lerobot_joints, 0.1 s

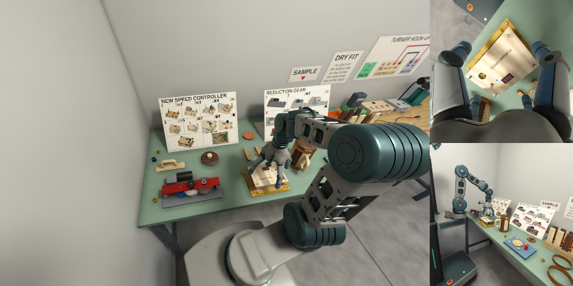R joints 91 -72 -2 129 -1 55 -7, 318 -251 99, -1 1 -100, 98 -19 -1, 155, tips 0 -87 158, 87 0 158, 0 87 158, -87 0 158. Torso joints 575. Base. Camera 15 133 699, 65 -26 -71, -37 -93 0
{"j1.pos": 90.7, "j2.pos": -72.3, "j3.pos": -2.5, "j4.pos": 128.6, "j5.pos": -0.5, "j6.pos": 54.8, "j7.pos": -6.9, "grip.pos": 97, "thumb_x.pos": 0.0, "thumb_y.pos": -86.9, "thumb_z.pos": 157.9, "index_x.pos": 86.9, "index_y.pos": 0.0, "index_z.pos": 158.0, "middle_x.pos": 0.0, "middle_y.pos": 87.3, "middle_z.pos": 157.6, "ring_x.pos": -87.2, "ring_y.pos": 0.0, "ring_z.pos": 157.7, "t1.pos": 574.8, "forward.pos": 0.0, "left.pos": 0.0, "turn_left.pos": 0.0}

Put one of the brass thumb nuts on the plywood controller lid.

{"j1.pos": 88.5, "j2.pos": -71.9, "j3.pos": -3.0, "j4.pos": 125.8, "j5.pos": -0.6, "j6.pos": 58.0, "j7.pos": -5.0, "grip.pos": 83, "thumb_x.pos": 0.0, "thumb_y.pos": -75.9, "thumb_z.pos": 157.9, "index_x.pos": 75.9, "index_y.pos": 0.0, "index_z.pos": 158.0, "middle_x.pos": 0.0, "middle_y.pos": 75.3, "middle_z.pos": 157.6, "ring_x.pos": -76.2, "ring_y.pos": 0.0, "ring_z.pos": 157.7, "t1.pos": 574.8, "forward.pos": 0.2, "left.pos": 0.0, "turn_left.pos": 0.0}
